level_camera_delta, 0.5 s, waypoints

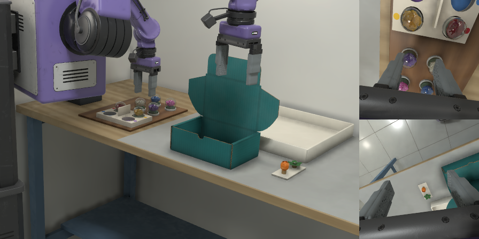R 150 311 1317, 0 100 0, -62 0 79, 94. L -95 519 1896, 0 100 0, -80 0 60, 52. Base. Camera 614, 1 31 95, 100 -5 0

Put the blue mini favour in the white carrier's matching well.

R500500500 L523499601500500500500
